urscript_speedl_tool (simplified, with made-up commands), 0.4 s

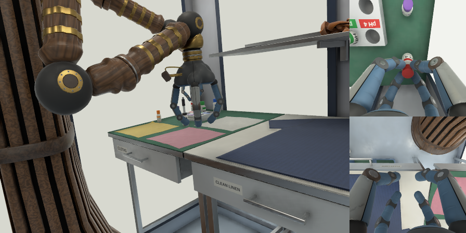R 58 154 797, 0 100 0, 9 0 100, 55, tips 0 -37 179, 37 0 179, 0 37 179, -37 0 179. L 101 185 1675, -3 100 4, -99 -3 10, 23, tips 0 21 178, 21 0 178, 0 -22 178, -22 0 178. Base. Camera 1083, -2 17 99, 99 11 0

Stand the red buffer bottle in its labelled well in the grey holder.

right: speedl(in_tool([0.000, 0.000, 0.000, 0.00, 0.00, 0.00]), a=5)
right: rq_move(184)
right: set_thumb([0.000, 0.000, 0.000])
right: set_index([0.000, 0.000, 0.000])
right: set_middle([0.000, 0.000, 0.000])
right: set_ring([0.000, 0.000, 0.000])
left: speedl(in_tool([0.050, -0.008, -0.080, 0.00, 0.00, 0.00]), a=5)
left: rq_move(244)
left: set_thumb([0.000, -0.008, -0.003])
left: set_index([-0.011, -0.001, -0.007])
left: set_middle([-0.002, 0.009, -0.006])
left: set_ring([0.009, 0.002, -0.005])
set_base([0.000, 0.000, 0.000])
